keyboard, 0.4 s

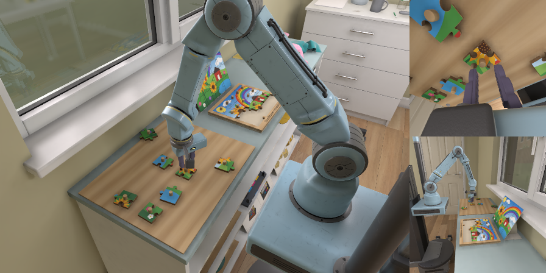R -67 648 656, 0 100 0, 87 0 50, 26. Base. Camera 1504, 0 63 77, 100 0 0

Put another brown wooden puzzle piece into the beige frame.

> d1 f3
